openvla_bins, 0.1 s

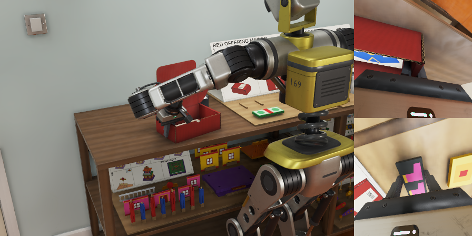R 582 -117 2005, -4 93 36, 36 35 -87, 56. L -36 62 1661, -15 76 63, -83 24 -49, 9. Base. Camera 718, -4 -92 -38

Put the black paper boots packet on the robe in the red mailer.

124 119 122 128 128 128 106 128 128 128 128 128 128 0 128 128 128
